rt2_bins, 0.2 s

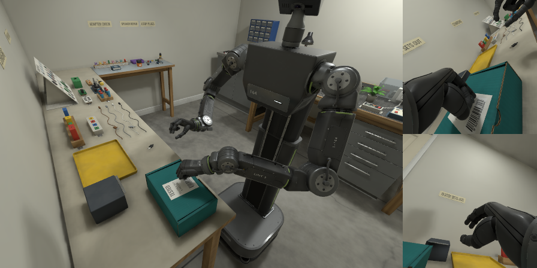R 426 -219 157, 90 28 -34, 42 -32 85, 21, tips 12 22 105, 20 56 105, 5 57 105, -8 34 56, -18 33 50. L 508 -37 96, 25 -28 -93, -62 69 -37, 0, tips 18 -37 68, 14 -40 105, 6 -37 62, -9 -34 56, -19 -33 50. Base. Camera 776 367 627, -54 -62 -57, -78 63 4

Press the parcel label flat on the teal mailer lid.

0 128 128 128 128 128 128 186 128 128 128 128 128 128 128 128 128 128 128 128 128 128 128 139 127 124 128 128 128 255 128 128 128 128 128 128 128 128 128 128 128 128 128 128 128 128 128 128
